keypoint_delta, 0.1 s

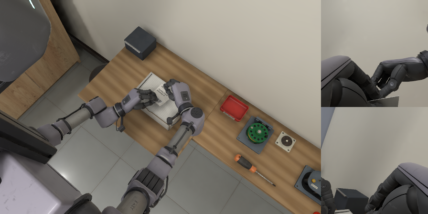R 39 997 478, -46 68 58, 2 -64 77, 0, tips 15 41 124, 21 51 125, 5 49 125, -12 41 61, -27 39 55. L -12 1013 423, 90 39 20, -26 84 -48, 0, tips 15 -42 123, 21 -52 125, 5 -54 124, -12 -43 55, -28 -40 51. Base. Camera 1132, 1 93 36, 100 -1 0

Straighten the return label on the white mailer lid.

R499523498499499501499499501t501504499i500498499m500499500r500500500l500500500 L498510497499500500499500500t501494498i499507497m500504498r500500500l500500500 B500500500
